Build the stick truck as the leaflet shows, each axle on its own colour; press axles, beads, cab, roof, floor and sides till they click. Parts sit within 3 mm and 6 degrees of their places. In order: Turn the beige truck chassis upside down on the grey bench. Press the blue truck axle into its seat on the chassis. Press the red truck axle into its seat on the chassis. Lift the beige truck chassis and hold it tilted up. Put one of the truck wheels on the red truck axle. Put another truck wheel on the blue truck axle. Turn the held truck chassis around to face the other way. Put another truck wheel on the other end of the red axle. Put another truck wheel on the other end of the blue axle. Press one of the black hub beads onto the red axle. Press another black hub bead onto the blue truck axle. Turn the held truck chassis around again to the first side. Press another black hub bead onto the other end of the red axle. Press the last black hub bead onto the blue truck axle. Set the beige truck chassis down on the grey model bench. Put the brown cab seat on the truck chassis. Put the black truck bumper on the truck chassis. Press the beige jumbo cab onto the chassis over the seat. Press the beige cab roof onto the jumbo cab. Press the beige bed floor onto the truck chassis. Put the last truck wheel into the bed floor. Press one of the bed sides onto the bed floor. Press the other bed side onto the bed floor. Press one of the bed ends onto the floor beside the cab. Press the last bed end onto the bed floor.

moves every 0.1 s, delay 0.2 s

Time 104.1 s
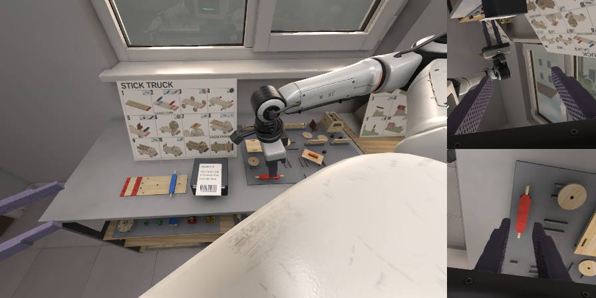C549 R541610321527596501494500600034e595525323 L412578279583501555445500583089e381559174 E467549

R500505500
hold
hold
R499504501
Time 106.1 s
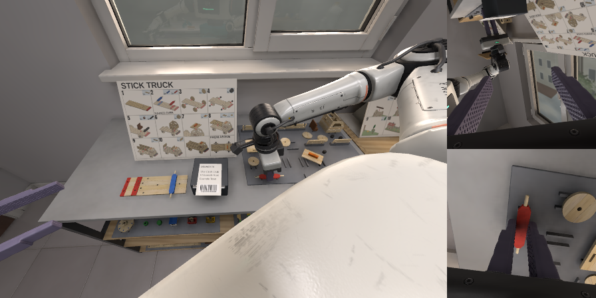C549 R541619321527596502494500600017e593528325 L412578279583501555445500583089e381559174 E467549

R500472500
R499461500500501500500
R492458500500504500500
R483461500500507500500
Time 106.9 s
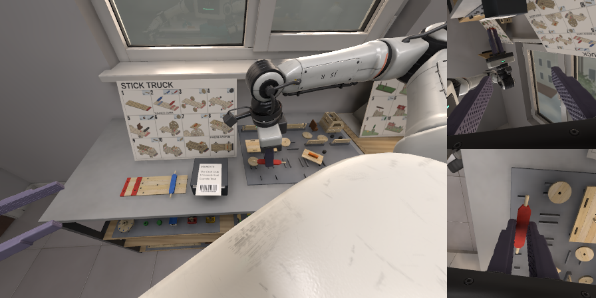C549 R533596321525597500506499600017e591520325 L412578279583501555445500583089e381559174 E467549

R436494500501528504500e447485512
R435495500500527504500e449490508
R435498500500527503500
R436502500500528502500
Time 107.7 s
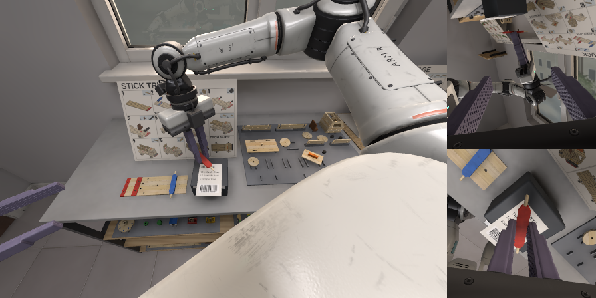C549 R479593320513598484576500565017e544513333 L412578279583501555445500583089e381559174 E467549

R438522501498526500500
R440521501498525500500
R447519501498523500500
R456516501498520500500
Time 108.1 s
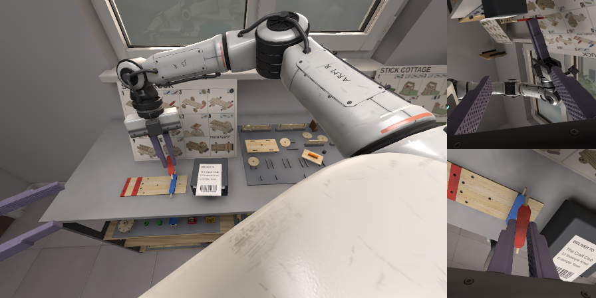C549 R452601320506597477596501529017e521521328 L412578279583501555445500583089e381559174 E467549

R469515502499514500500
R481515502500508500500
R492512503
R498509502501501500500
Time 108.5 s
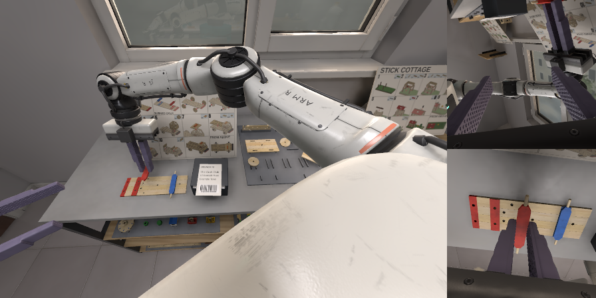C549 R432608319500596472600500500017e504531319 L412578279583501555445500583089e381559174 E467549

R500505501
hold
hold
hold
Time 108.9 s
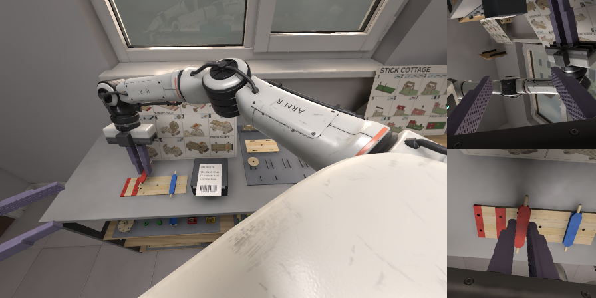C549 R430612320499596473600500497017e502534317 L412578279583501555445500583089e381559174 E467549

hold
B500500505
B500500517
B500500530
R499500499 L499500499 B500500533
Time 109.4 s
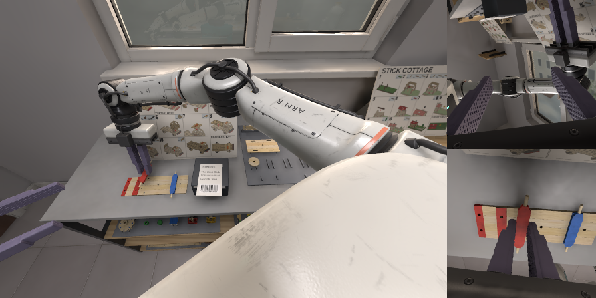C549 R430612320499596473600500497017e502534317 L412578279583501555445500583089e381559174 E467549

B500500522
hold
L501500501
R501500501
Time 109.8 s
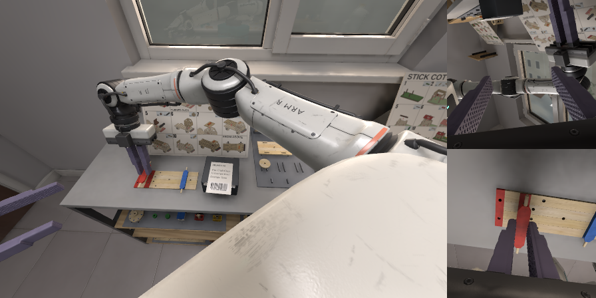C549 R430612320499596473600500497017e502534317 L411578279583500555445500583089e381559174 E467549

hold
hold
R499501499
hold
R499504499
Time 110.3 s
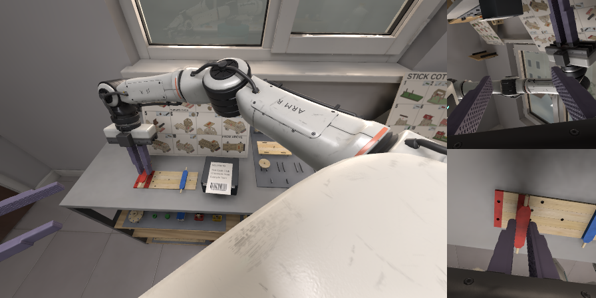C549 R430612320499596473600500497017e502534317 L412578279583501555445500583089e381559174 E467549

R499508500
R500512500
R500512501
R500510500
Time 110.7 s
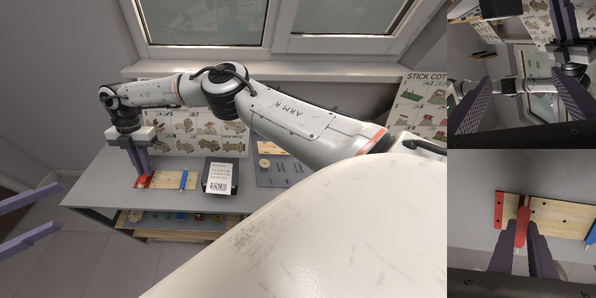C549 R430615319499596473600500497017e501535317 L412578279583501555445500583089e381559174 E467549

R500506500
R500503500
hold
hold
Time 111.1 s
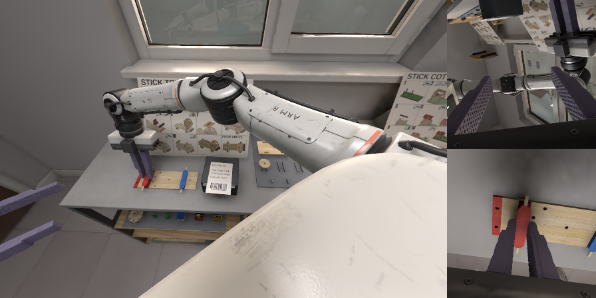C549 R430618319499596473600500497017e501537316 L412578279583501555445500583089e381559174 E467549

hold
R500499500500499500500
R500499501
R500500501
R500502500
R500504500
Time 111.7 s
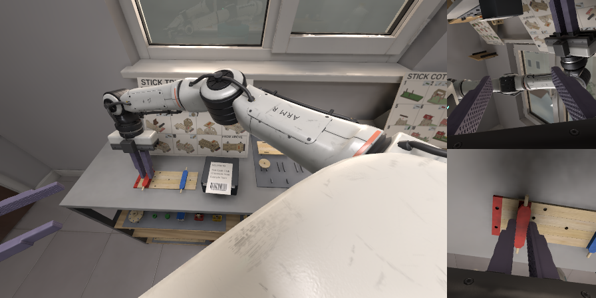C549 R430618320499596473600500498017e500538316 L412578279583501555445500583089e381559174 E467549

R500505500
R500505500
R500505500
R500505500
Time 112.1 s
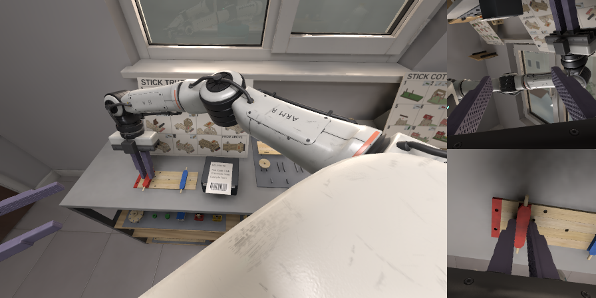C549 R430620320499596473600500498017e500538316 L412578279583501555445500583089e381559174 E467549

R500505500
R500507500
R500509500
R500511500
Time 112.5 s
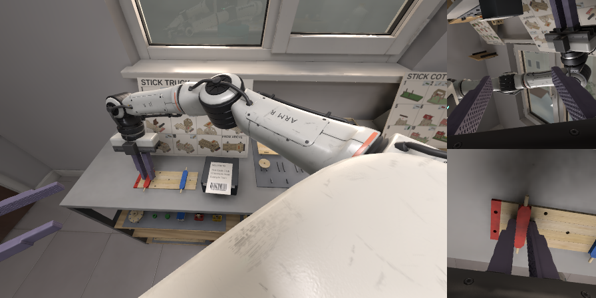C549 R430621320499596473600500498017e500540315 L411578279583501555445500583089e381559174 E467549

R500513500
R500515500
R500501500
hold
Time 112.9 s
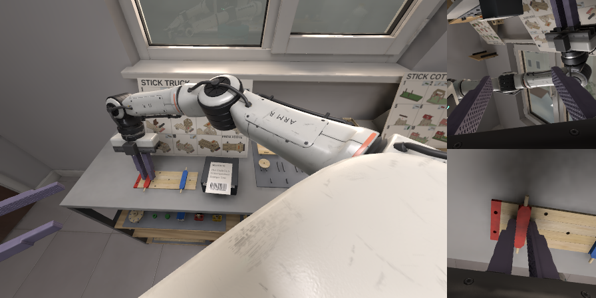C548 R429622320499596473600500498017e499540315 L411578279583501555445500583089e381559174 E467549

hold
R500501500
hold
hold
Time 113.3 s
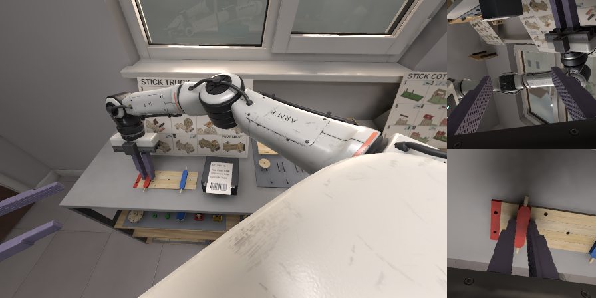C549 R430621320499596473600500498017e500539315 L412578279583501555445500583089e381559174 E467549

R500495500
R500486500
R500472500
R501461499
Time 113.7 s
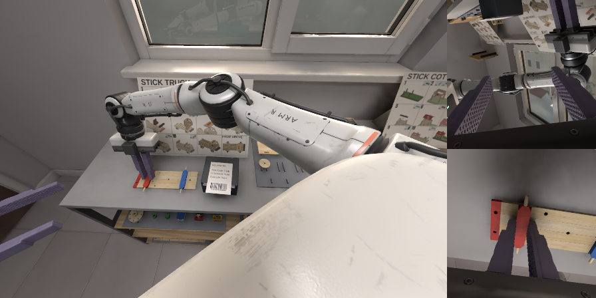C549 R430620320499596473600500498017e500539315 L412578279583501555445500583089e381559174 E467549

R502453499498498502500
R504452497495496505500 L501500500
R507459494491493510500 L505500503
R510466492487490516500 L511501507
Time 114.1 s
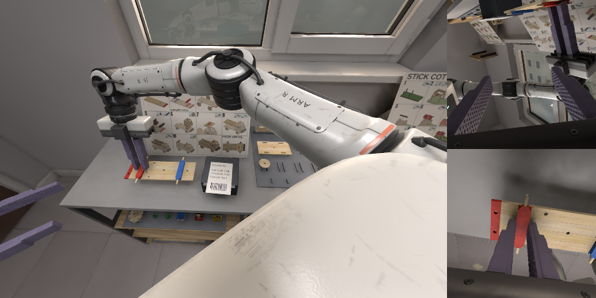C549 R430602319497596471600503500017e503530318 L412578279583500555445500583089e381559174 E467549

R512472490484488523500 L521501514
R514475488483487527500 L531501520
R515475488484487530500 L539501526
R516475489485488532500 L542501528
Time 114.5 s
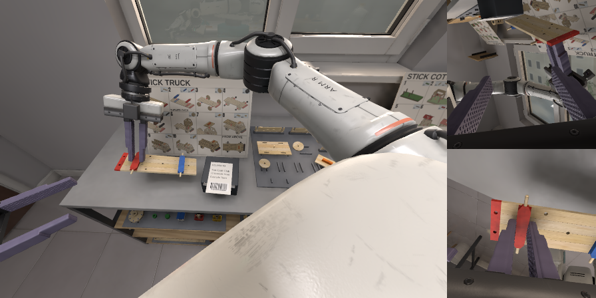C549 R435588315478585452594532512017e520527329 L418578283583500555445500583089e381561175 E467549

R516474489486490533500 L538501525500499500500
R516474490488492533500 L532501521e502508516
R517473490489494534500 L525500516e501505515
R517473491490496534500 L520500513e501505512
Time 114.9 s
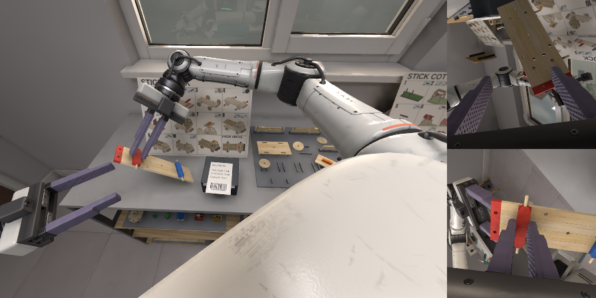C549 R442576311453554431564575515017e543540336 L436579295583500555445500583089e382566182 E467549

R516475493492498532500 L514501509
R515477494493500529500 L508500505
R512483495495501523500 L503500502
R508491497497501515500
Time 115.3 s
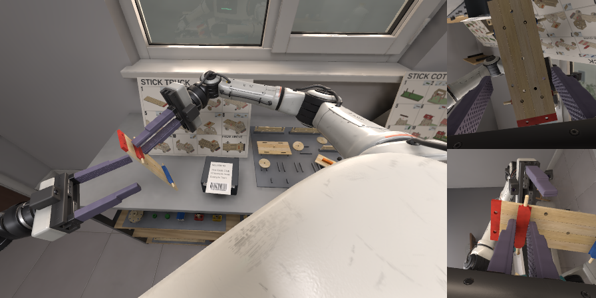C549 R449565307438517423520598505017e560555333 L444579300583500556444500583089e383569188 E467549

R503499498498500508500e505507496
R501505499
R500505500 L500500500
hold
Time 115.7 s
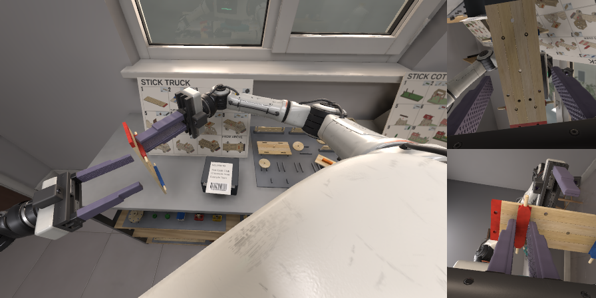C549 R452562306435500424500600500017e566562330 L444579300583500556444500583089e383569189 E467549

hold
hold
L503500502
L507500504
L513500507
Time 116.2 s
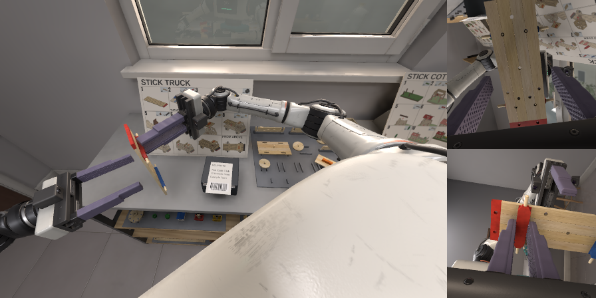C549 R452563306435500424500600500017e566563330 L444579301583500556444500583089e383569189 E467549

L516500509501500500500
L514499508
L509500505
L504500502
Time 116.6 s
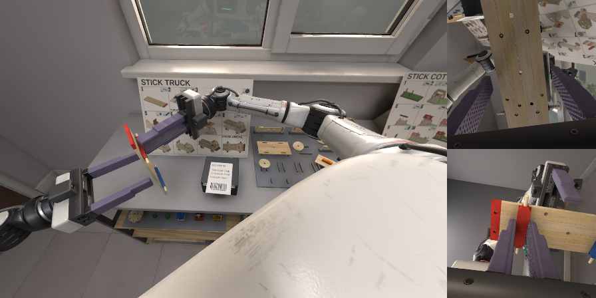C549 R452563306435500424500600500017e566563330 L450579304583500556444500583089e384571192 E467549

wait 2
L500500500500500500460
L500500500500500500460
L500500500500500500460
L500500500500500500460
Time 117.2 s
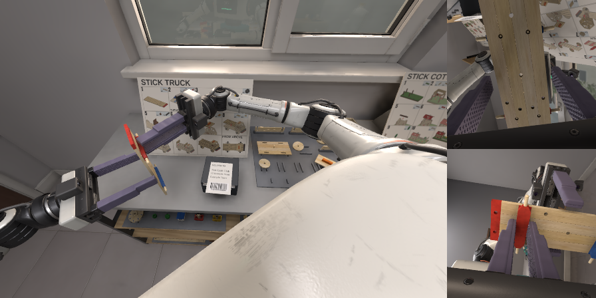C549 R452563306435500424500600500017e566563330 L451579305583500556444500583089e384571193 E467549

L500500500500500500490
L500500500500500500490
L500500500500500499490
hold
hold
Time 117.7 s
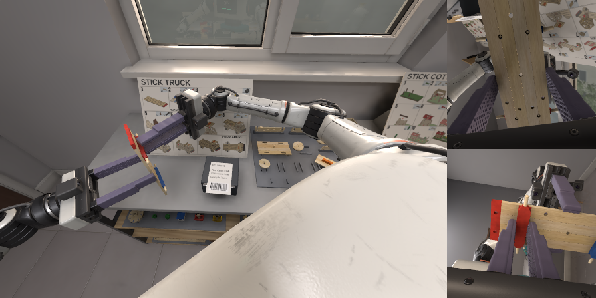C549 R452563306435500424500600500017e566563330 L451579305583500556444500583072e384571193 E467549

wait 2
R501500500500500501513
hold
R500500500
hold
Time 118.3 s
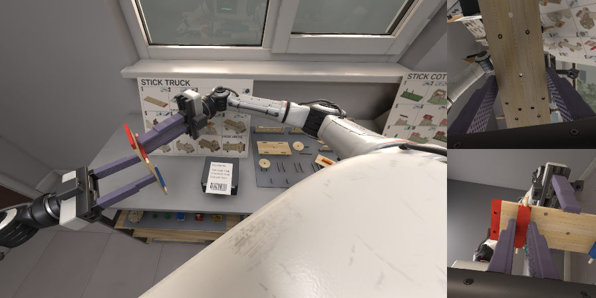C549 R452563306435500424500600500017e566563330 L452579305583500556444500583072e384572194 E467549

hold
hold
R502500502 L500499500500500502500
R507500507 L499499499501500506500
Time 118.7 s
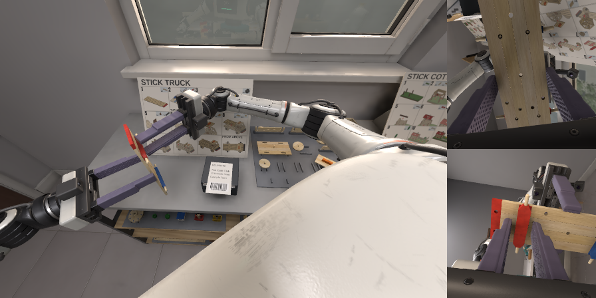C549 R452563306435500424500600500030e566563330 L451579305583499556444500583072e384572193 E467549

R513500513502500500500 L498500497503500512500
R518501517505500501500 L498500496504501519500
R522504515511500502500 L497499494505503526500
R526507511519499504500 L496499492506506532500
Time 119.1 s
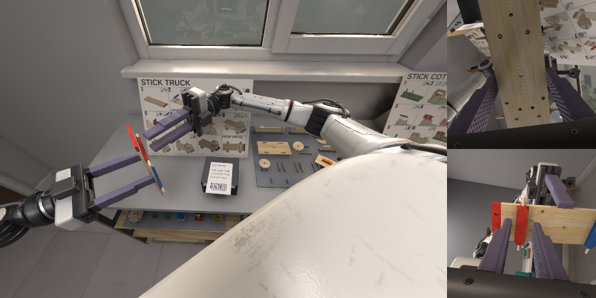C549 R456563310435502424499600503030e567562330 L451579304583509556445490583072e383568193 E467549

R531509508527496506500 L495498491506509534500
R537512508533493507500 L493498491505511534500
R540513510537491508500 L492499490504513534500
R542514510538488507500 L493498490504515534500e497466520
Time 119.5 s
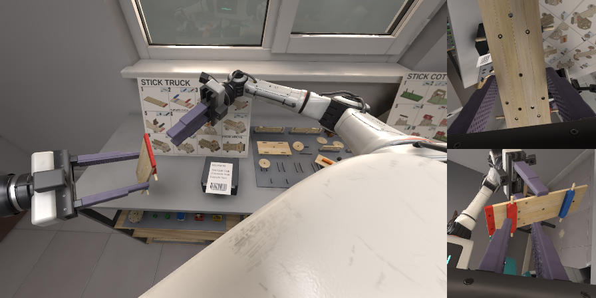C549 R469566315437522425491593535030e576557330 L449578301575543550466461585072e377553194 E467549

R543514511537485506525 L492497490502517533500
R543515512536483505500 L491497489500519531500
R543518512534480503500 L491496489499521530500
R544522511533477502500 L491495489497522529500
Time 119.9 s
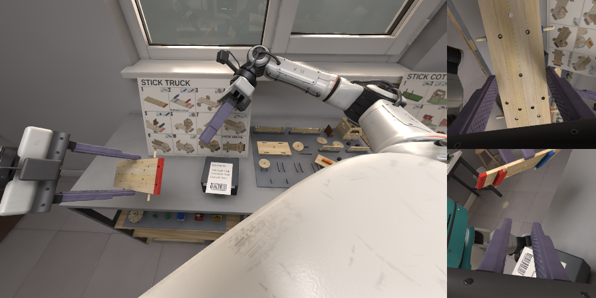C549 R487573320446555437471558576030e587549327 L445578296555575536511451586072e376539203 E467549

R544528512532475501500 L491495489495523528500
R544533513531474499500 L491495489493525526500
R545536513529472496500 L491494490492523523500e518473532
R545536513527471494500 L492494491492520520500e518476527
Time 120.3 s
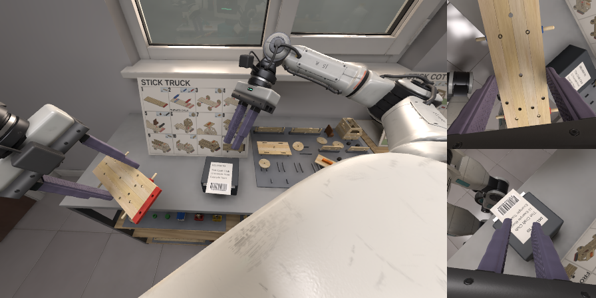C549 R507584326462582456441516579035e596544322 L441576291526595517558471576072e380527218 E467549

R544535513525470493500 L494495493493516515500e514485520
R544534513523469491500 L496497495495510509500e510491513
R539531512519472490500 L498499497497505504500
R532526510515477491500 L499499499
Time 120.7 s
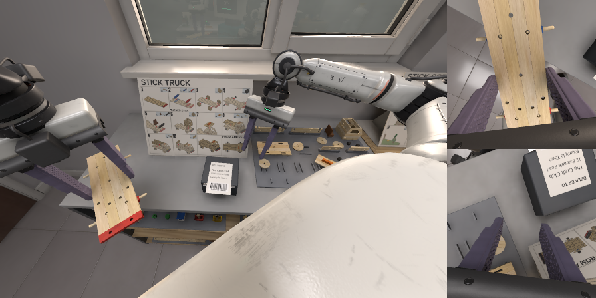C549 R526600332484597481412495547055e605541316 L438573288502600501581497558072e387518230 E467549

R523523507510484493500 L500500500500501500500
R512521503506491496500
R505518501
R502512501501499499500
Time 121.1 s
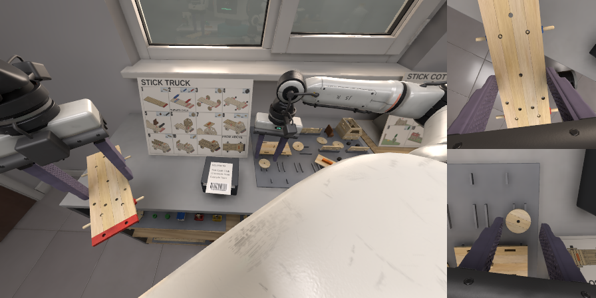C549 R539611336499600499401499517055e610539311 L437573287500600500583500555072e388516232 E467549

R500507500500500499500
hold
hold
hold
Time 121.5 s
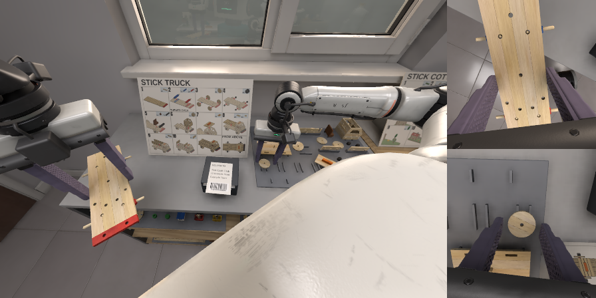C549 R539616336500600500401500515055e610540311 L437573287500600500583500555072e388516232 E467549

R500502500
R500504501
R500507500
R500509500
R500508500500501501500
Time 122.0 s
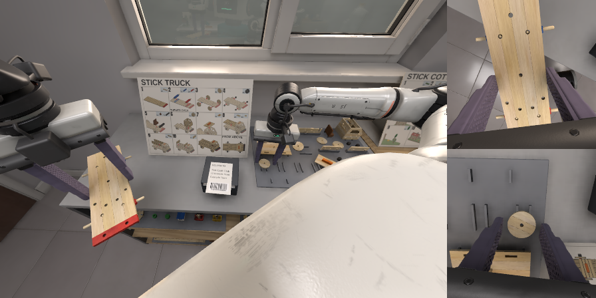C549 R539617336500600500401500515055e610541311 L437573287500600500583500555072e388517232 E467549

R500505500
hold
R500501500
R500501500500500500460
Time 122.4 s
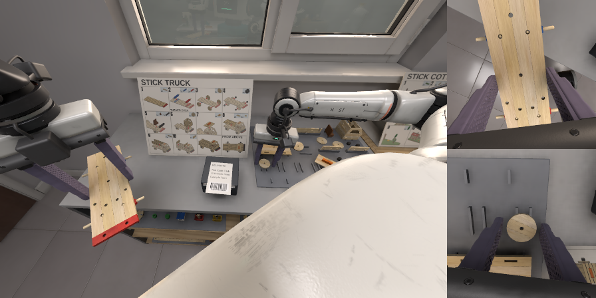C549 R539620336500600500401500516055e610541311 L437573287500600500583500555072e388517232 E467549

R500500500500500500460
R500500500500500500460
R500500500500500500460
R500500500500500500490
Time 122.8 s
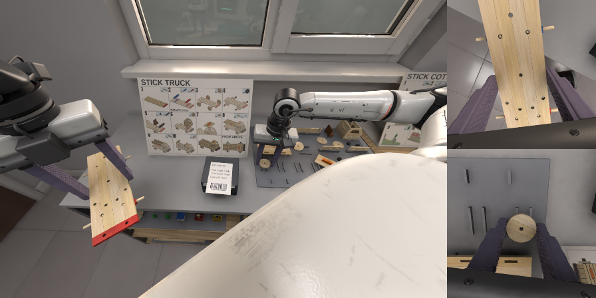C549 R540620336500600500401500516043e610541311 L437573287500600500583500555072e388517232 E467549

R500500500500500500490
R500500500500500500490
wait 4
R500494500
R500486500
R499476499
R496469497498501502500
